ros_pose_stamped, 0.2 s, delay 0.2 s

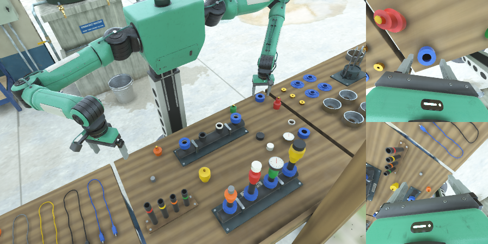R 489 -464 321, 0 0 -100, -71 -70 0, 110. L 317 415 48, 0 -1 -100, -54 -84 1, 72. Base. Camera 1093 -415 983, -64 26 -72, 48 87 -11
right_pose: {position: {x: 0.4895, y: -0.4635, z: 0.3212}, orientation: {x: -0.922, y: 0.386, z: -0.001, w: 0.001}}
right_gripper: {position: 0.1096}
left_pose: {position: {x: 0.3174, y: 0.4150, z: 0.0483}, orientation: {x: 0.959, y: -0.283, z: 0.002, w: 0.007}}
left_gripper: {position: 0.0715}
base: {forward: 0.0000, left: 0.0000, turn_left: 0.000}

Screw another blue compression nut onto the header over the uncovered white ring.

right_pose: {position: {x: 0.4894, y: -0.4633, z: 0.3213}, orientation: {x: -0.922, y: 0.386, z: -0.001, w: 0.001}}
left_pose: {position: {x: 0.3173, y: 0.4145, z: 0.0409}, orientation: {x: 0.959, y: -0.283, z: 0.002, w: 0.007}}
base: {forward: 0.0001, left: -0.0001, turn_left: 0.000}
